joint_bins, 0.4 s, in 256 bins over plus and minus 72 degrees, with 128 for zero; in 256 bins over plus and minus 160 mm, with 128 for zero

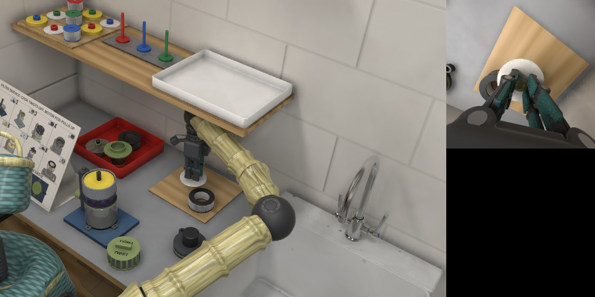R joints 113 38 76 91 -72 -91 -40, 801 -164 96, 0 -1 -100, 100 1 0, 20. Torso joints 399. Base. Camera -576 -673 1261, 78 23 -58, 35 -93 10

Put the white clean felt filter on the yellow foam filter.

133 131 130 149 132 129 143 43 127 128 128 128
